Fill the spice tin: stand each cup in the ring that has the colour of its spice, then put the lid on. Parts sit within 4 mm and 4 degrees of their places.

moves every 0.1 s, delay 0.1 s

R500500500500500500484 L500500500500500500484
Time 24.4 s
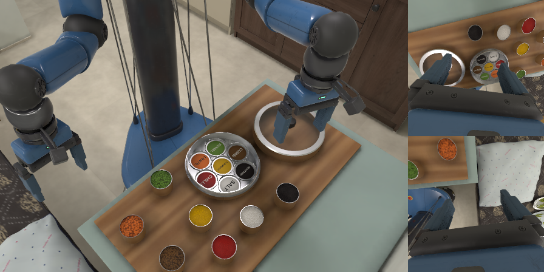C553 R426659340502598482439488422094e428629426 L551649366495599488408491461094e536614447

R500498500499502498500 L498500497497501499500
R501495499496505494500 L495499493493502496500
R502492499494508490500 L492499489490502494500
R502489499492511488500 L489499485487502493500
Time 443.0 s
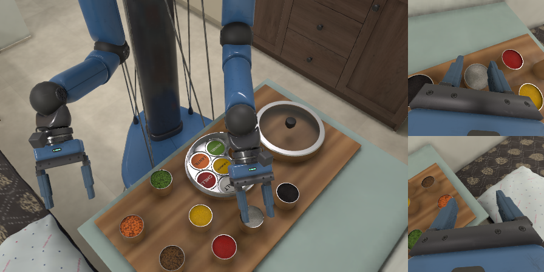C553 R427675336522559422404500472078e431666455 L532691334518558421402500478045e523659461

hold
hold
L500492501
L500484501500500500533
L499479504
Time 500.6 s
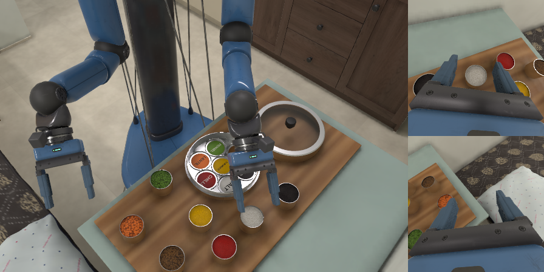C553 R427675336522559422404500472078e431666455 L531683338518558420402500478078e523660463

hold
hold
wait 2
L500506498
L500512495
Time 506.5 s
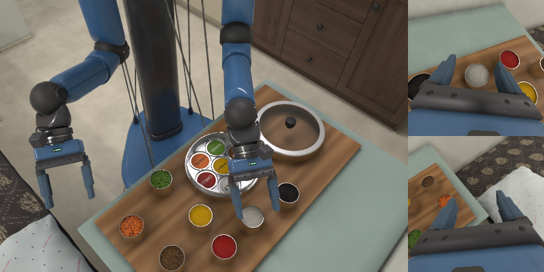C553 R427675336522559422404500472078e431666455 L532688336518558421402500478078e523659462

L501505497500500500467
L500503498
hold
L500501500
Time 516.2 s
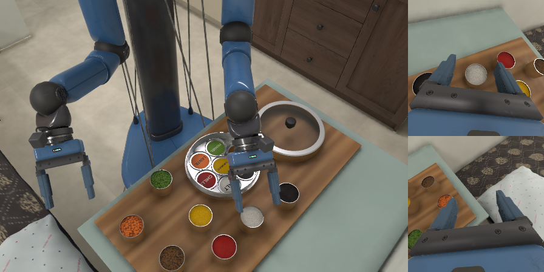C553 R427675336522559422404500472078e431666455 L531683338518558420402500478078e523660464

L501513495
L502514493
L501512494
L500509496
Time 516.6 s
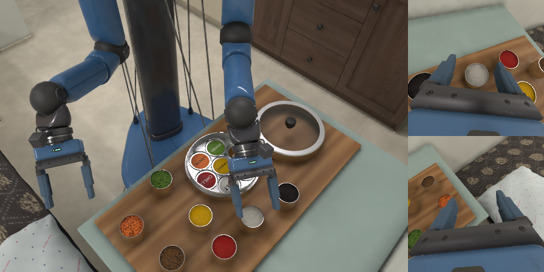C553 R427675336522559422404500472078e431666455 L532688336518558420403500478078e523659462

L500506498500500500467
L501503499
L501502499
hold
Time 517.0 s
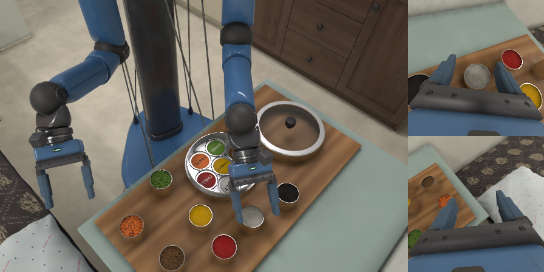C553 R427675336522559422404500472078e431666455 L532691335518558420403500478073e523659461

hold
hold
hold
hold
L499492501
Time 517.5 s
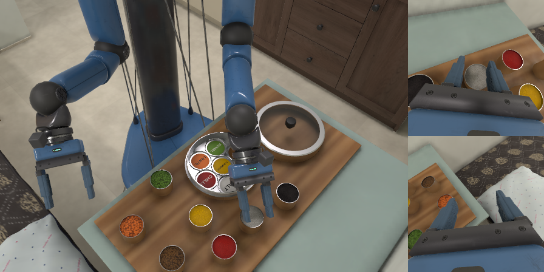C553 R427675336522559422404500472078e431666455 L532691334518558420403500478045e523659461

L499484501500500500533
L499479504
L499478507
L499489508
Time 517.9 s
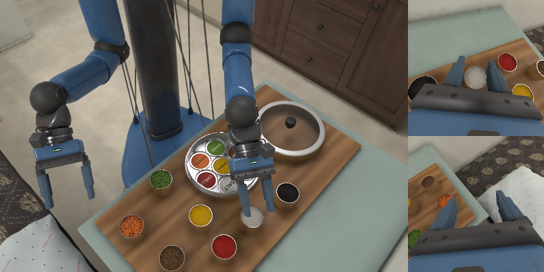C553 R427675336522559422404500472078e431666455 L532684336518558420403500478052e523659461

L499501507
hold
L500502501
hold
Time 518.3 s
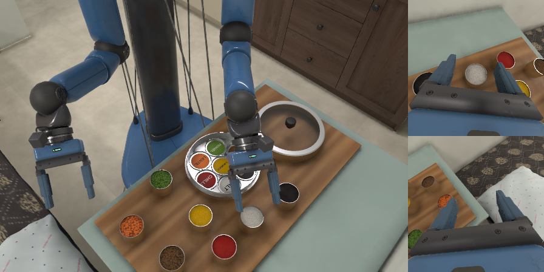C553 R427675336522559422404500472078e431666455 L531683338518558420402500478078e523660464

hold
L500506497
L501512494
L502514493
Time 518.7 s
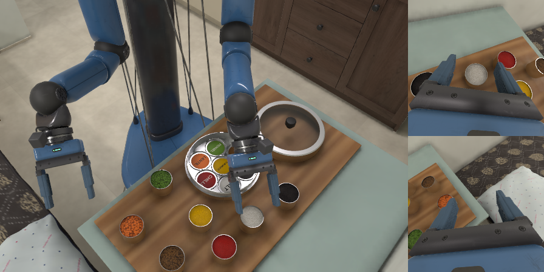C553 R427675336522559422404500472078e431666455 L531685337518558421403500478078e523660464

L501512494
L501509496
L500506498500500500467
L500503499
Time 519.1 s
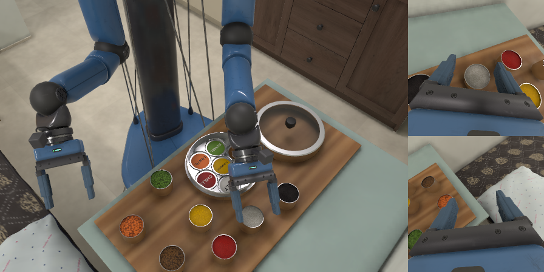C553 R427675336522559422404500472078e431666455 L532690335518558420403500478078e523659461

L500502499
hold
hold
hold
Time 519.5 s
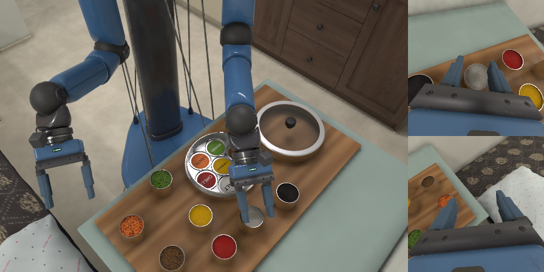C553 R427675336522559422404500472078e431666455 L532691334518558421403500478045e523659461

hold
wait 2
L500492501
L500484501500500500533
L499478504
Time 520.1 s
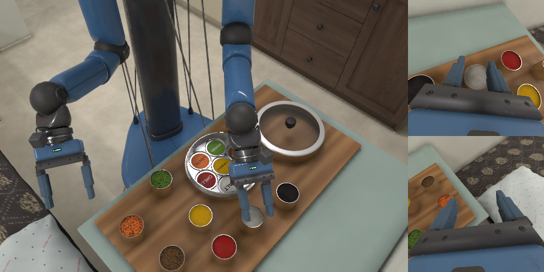C553 R427675336522559422404500472078e431666455 L532688334518558420403500478045e523659461

L498478508
L498489508
L499501506
L500504503
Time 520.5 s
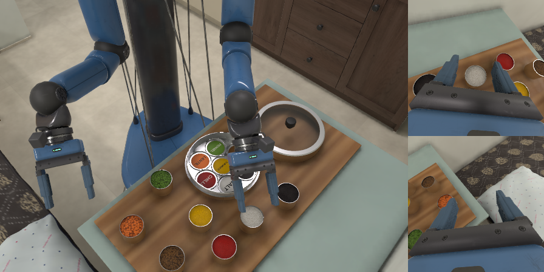C553 R427675336522559422404500472078e431666455 L531682337518558421403500478075e523659463

hold
hold
L501507498
L501513495
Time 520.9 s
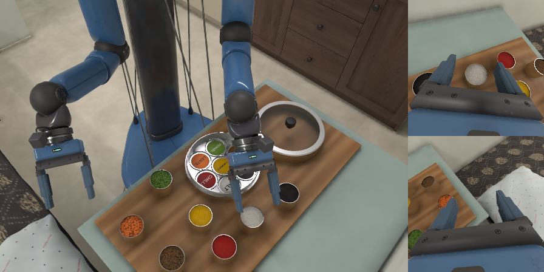C553 R427675336522559422404500472078e431666455 L531683338518558420403500478078e523660464

L501514494
L501512494
L501509496
L500506498500500500467
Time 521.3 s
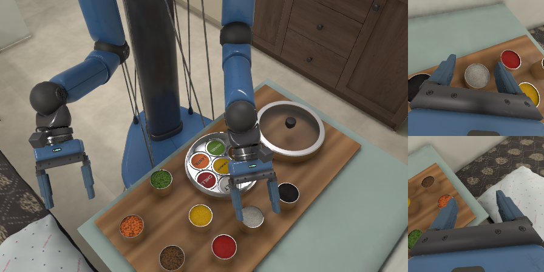C553 R427675336522559422404500472078e431666455 L532689335518558421403500478078e523659462

L500503499
L500502499
hold
hold
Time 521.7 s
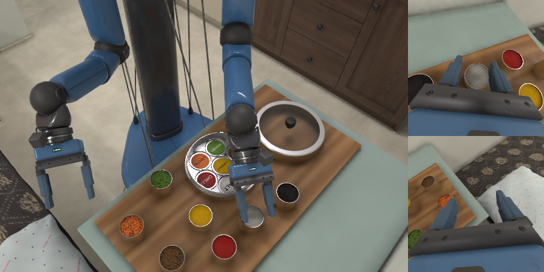C553 R427675336522559422404500472078e431666455 L532691335518558421403500478047e523659461

hold
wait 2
L500492501
L500484501500500500533
L499478504
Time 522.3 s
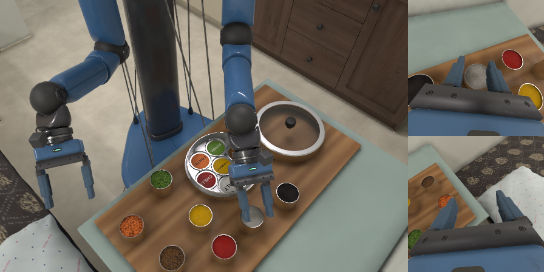C553 R427675336522559422404500472078e431666455 L532690335518558420403500478045e523659461

L498478507
L498489508
L499501507
L500504503
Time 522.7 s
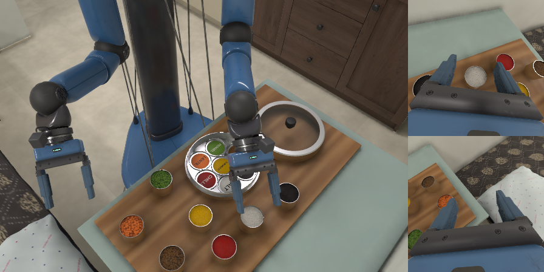C553 R427675336522559422404500472078e431666455 L531682337518558421403500478078e523659463

L500502501
hold
hold
L501506497
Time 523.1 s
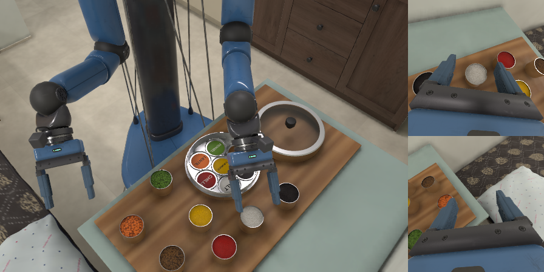C553 R427675336522559422404500472078e431666455 L531683338518558421403500478078e523660464

L501512494
L502514493
L501513494
L501509496
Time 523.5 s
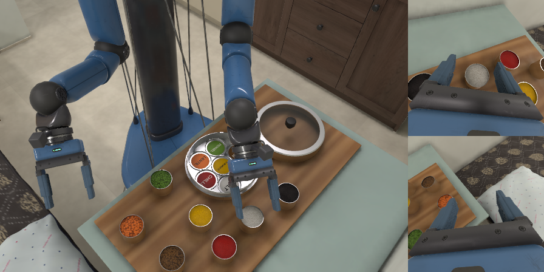C553 R427675336522559422404500472078e431666455 L532688336518558421403500478078e523659462

L500506498500500500467
L500503499
L500502499
hold
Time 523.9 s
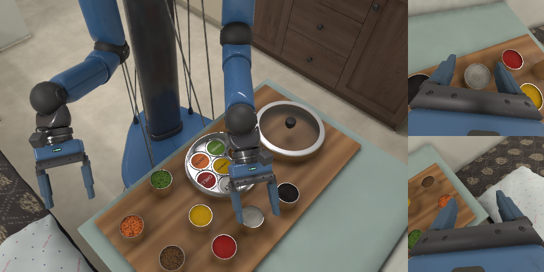C553 R427675336522559422404500472078e431666455 L532691335518558421403500478078e523659461

hold
hold
hold
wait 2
L500492501
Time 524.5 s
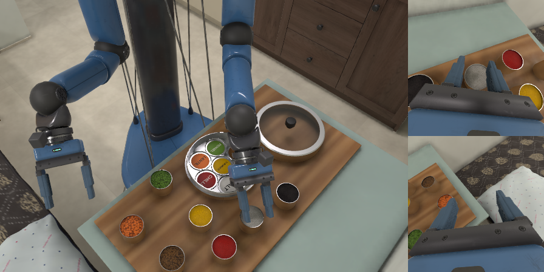C553 R427675336522559422404500472078e431666455 L532691334518558421403500478045e523659461

L500484501500500500533
L499479504
L498478508
L498489509
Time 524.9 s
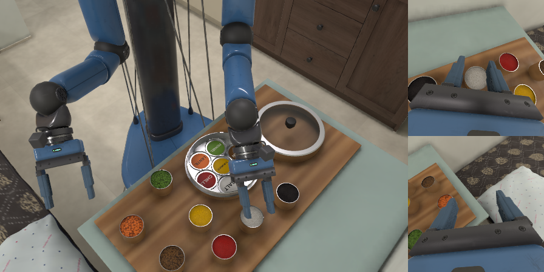C553 R427675336522559422404500472078e431666455 L532685335518558421403500478046e523659461

L499501506
L500504503
hold
hold
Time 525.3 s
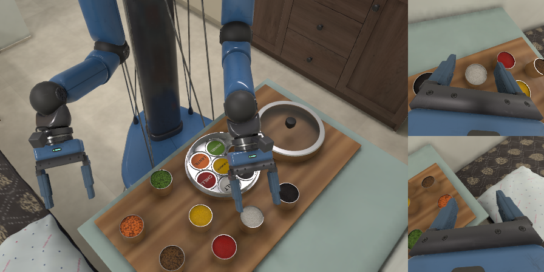C553 R427675336522559422404500472078e431666455 L531683338518558421403500478078e523660464

hold
L500506497
L501513494
L501514494
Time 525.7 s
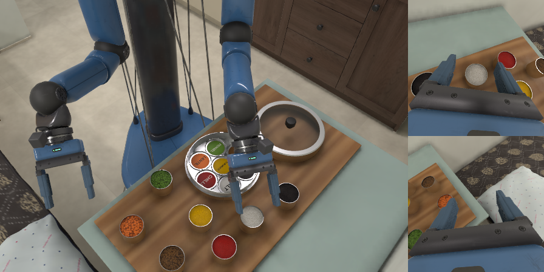C553 R427675336522559422404500472078e431666455 L531685337518558421403500478078e523660463

L501512495
L501509496
L501506497500500500467
L500503498
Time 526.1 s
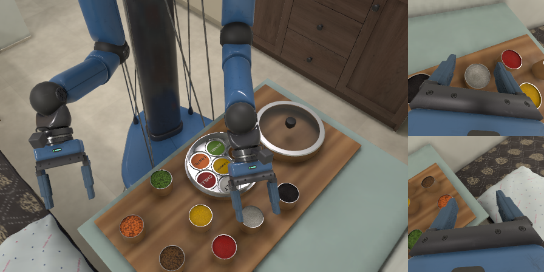C553 R427675336522559422404500472078e431666455 L532690335518558421403500478078e523659462

L500502499
hold
hold
hold
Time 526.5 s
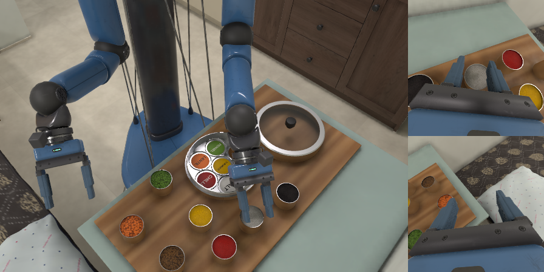C553 R427675336522559422404500472078e431666455 L532691334518558421403500478045e523659461

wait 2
L500492501
L500484501500500500533
L499479504
L498478508
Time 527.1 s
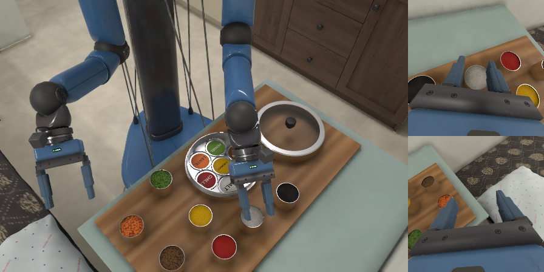C553 R427675336522559422404500472078e431666455 L532688335518558421403500478045e523659461

L498489509
L499501506
L500504503
hold
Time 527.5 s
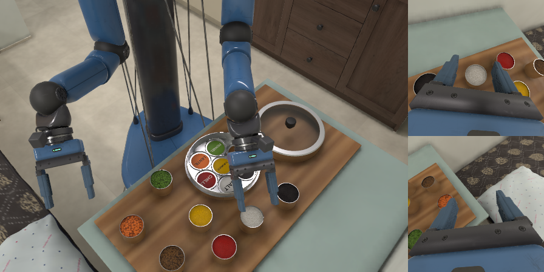C553 R427675336522559422404500472078e431666455 L531682338518558421403500478075e523660463

hold
hold
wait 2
L501507497
L501513494
